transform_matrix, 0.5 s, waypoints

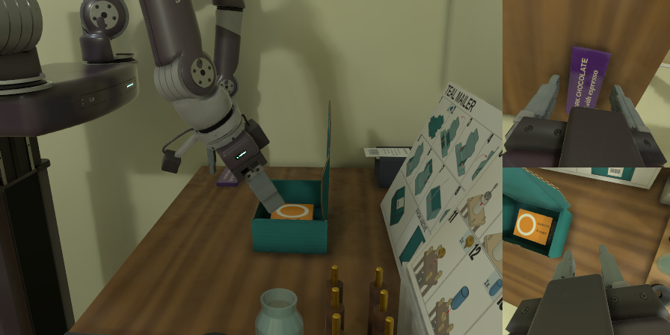R 477 -211 959, 42 31 -85, 46 -88 -10, 41. L 312 288 830, 1 0 -100, -100 1 -1, 82. Base. Camera 565 -874 1225, -16 94 -31, 99 15 -4
right matrix: 0.786 0.455 0.419 0.477 0.347 -0.885 0.310 -0.211 0.512 -0.098 -0.854 0.959; gripper: 0.041
left matrix: -0.013 -1.000 0.009 0.312 -1.000 0.013 0.001 0.288 -0.001 -0.009 -1.000 0.830; gripper: 0.082
base: 0.000 0.000 0.000

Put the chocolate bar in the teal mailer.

right matrix: 0.786 0.454 0.420 0.477 0.346 -0.886 0.310 -0.211 0.513 -0.098 -0.853 0.958
left matrix: -0.006 -1.000 0.010 0.312 -1.000 0.006 0.002 0.288 -0.002 -0.010 -1.000 0.815
base: -0.001 0.000 0.000
